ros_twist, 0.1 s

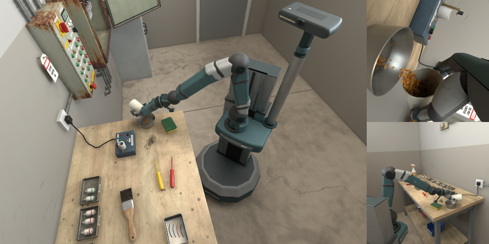R 374 -480 998, -5 -90 -43, 100 -7 3, 57, tips 15 12 125, 21 83 126, 4 84 125. Camera 859 210 1813, -51 -39 -77, -56 83 -5

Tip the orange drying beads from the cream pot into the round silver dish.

twist: {linear: {x: 0.013, y: 0.023, z: 0.005}, angular: {x: -0.39, y: 0.37, z: 0.24}}
gripper: {position: 0.042}
thumb: {thumb_x: 0.000, thumb_y: 0.000, thumb_z: 0.000}
index: {index_x: 0.000, index_y: 0.000, index_z: 0.000}
middle: {middle_x: 0.000, middle_y: 0.000, middle_z: 0.000}
